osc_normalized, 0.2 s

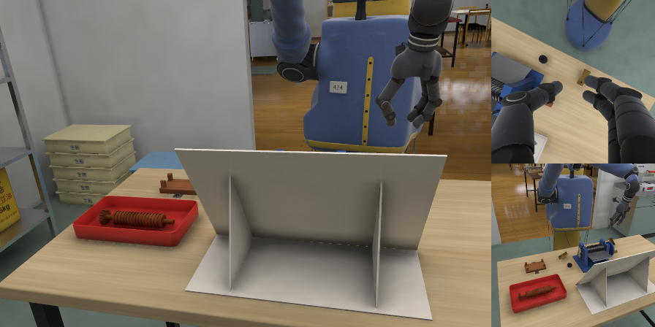R 571 216 197, -21 -16 -96, -57 82 -1, 37, tips 0 -30 176, 15 29 178, -15 29 178. Camera 1589 312 492, -82 -43 -38, -44 89 -7

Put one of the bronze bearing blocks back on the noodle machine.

[-0.103, 0.136, -0.224, -0.051, 0.117, -0.334, 0.52, 0.000, 0.000, 0.000, 0.000, 0.000, 0.000, 0.000, 0.000, 0.000]
